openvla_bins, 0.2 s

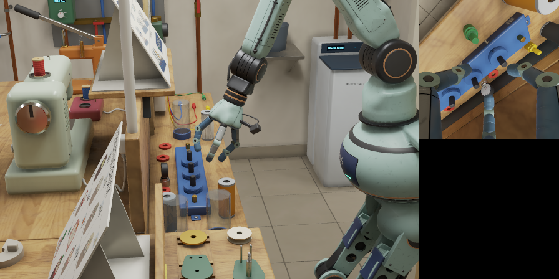R 2 37 1679, -40 90 19, -80 -24 -54, 61, tips 0 -38 146, 33 19 146, -33 19 147. Base. Camera 747, -2 -93 -37

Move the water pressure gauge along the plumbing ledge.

119 124 131 103 159 144 109 128 128 128 128 128 128 128 128 128 128 128 128
